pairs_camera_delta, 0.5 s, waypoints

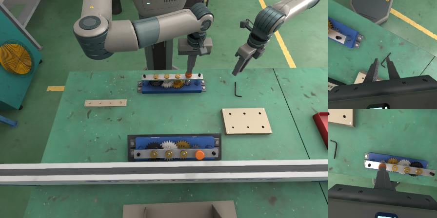R 123 -187 758, 1 44 90, -100 2 0, 0. L 358 -185 765, 1 44 90, 81 -53 25, 28. Base. Camera 736, -1 -44 -90

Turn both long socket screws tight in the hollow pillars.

R: position x=-59 y=-10 z=-23 rotation rx=-0.1 ry=-3.5 rz=-6.8 grip=+34 | L: position x=-55 y=-3 z=-5 | base forward=+0 left=+0 turn_left=+0.0
